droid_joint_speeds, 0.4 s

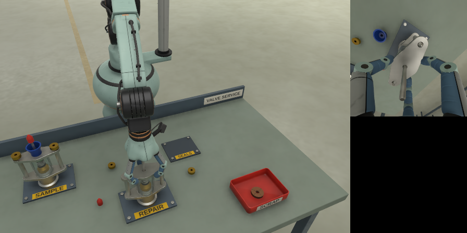R joints 11 48 71 1 56 -11, 610 -120 952, 1 -1 -100, 100 -1 1, 61, tips 0 -44 147, 31 18 146, -31 17 146. Torso joints 315. Base. Camera 1126 -243 1566, -73 31 -61, 40 92 0

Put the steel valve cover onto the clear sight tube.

[0.00, 0.00, 0.00, 0.00, 0.00, 0.00, 0.52, 0.000, -0.052, 0.008, 0.029, 0.033, 0.008, -0.023, 0.027, 0.005, 0.000, 0.000, 0.000, 0.000]
